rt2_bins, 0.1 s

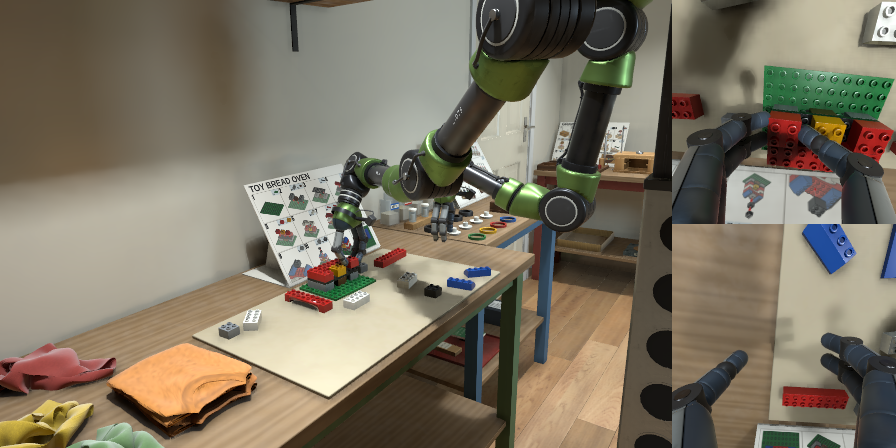R 483 -287 901, 0 1 -100, -19 98 1, 74, tips 0 -46 146, 12 45 147, -12 45 147. L 621 -24 872, 0 -5 -100, 4 100 -5, 26, tips 0 22 145, 12 -21 147, -12 -22 146. Base. Camera -192 996 1317, 62 -74 -26, -77 -63 -4

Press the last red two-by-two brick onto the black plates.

0 128 128 128 128 128 128 104 128 128 128 128 128 128 128 128 128 128 128 127 129 129 128 232 128 128 128 128 128 128 128 128 128 128 128 128
